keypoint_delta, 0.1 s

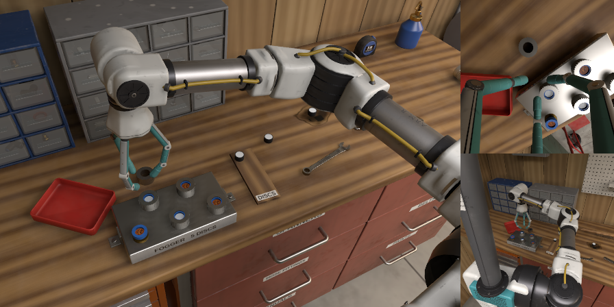R -167 637 541, -1 100 0, 76 1 -65, 38, tips 0 -25 199, 22 12 199, -22 13 199. Camera 725, 3 72 69, 100 -4 0

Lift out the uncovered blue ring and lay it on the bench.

R507500435496500502503500496t500499501i501500501m499500501
